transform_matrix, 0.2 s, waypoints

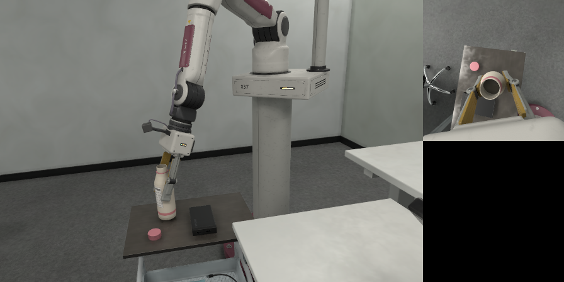R 648 -50 625, 34 -17 -93, -45 -89 0, 50. Camera 1177 507 1016, -77 -55 -32, -56 82 -6
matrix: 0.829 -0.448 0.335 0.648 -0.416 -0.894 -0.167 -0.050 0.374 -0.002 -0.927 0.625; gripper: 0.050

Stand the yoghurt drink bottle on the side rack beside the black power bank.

matrix: 0.829 -0.447 0.336 0.648 -0.415 -0.894 -0.166 -0.050 0.375 -0.001 -0.927 0.618; gripper: 0.046
